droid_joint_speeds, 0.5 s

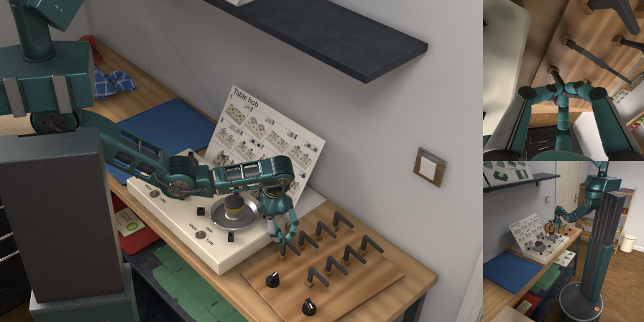R joints 93 43 54 18 -104 64, 38 -538 100, -31 -19 -93, -84 -40 36, 5, tips 0 -10 151, 10 6 152, -9 5 152. Torso joints 793. Base. Camera -1112 -224 1343, 77 -13 -63, -17 -99 0

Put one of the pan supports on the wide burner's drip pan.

[-0.01, -0.15, 0.48, 0.03, -0.16, 0.06, 0.99, 0.000, 0.007, -0.003, -0.008, -0.006, -0.008, 0.010, -0.004, -0.009, 0.000, 0.000, 0.000, 0.000]
